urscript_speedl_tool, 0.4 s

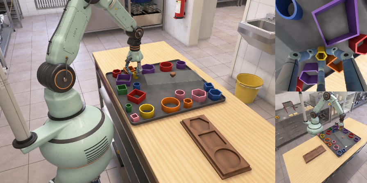R -23 664 1182, 0 100 0, -55 0 84, 30, tips 0 -22 147, 21 12 147, -20 12 147. Base. Camera 705, -1 56 83, 100 1 0

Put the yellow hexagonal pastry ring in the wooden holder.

speedl(in_tool([-0.001, 0.000, 0.005, 0.00, 0.00, 0.00]), a=5)
rq_move(236)
set_thumb([0.000, 0.023, -0.008])
set_index([-0.027, -0.016, -0.011])
set_middle([0.025, -0.016, -0.011])
set_base([0.000, 0.000, 0.000])
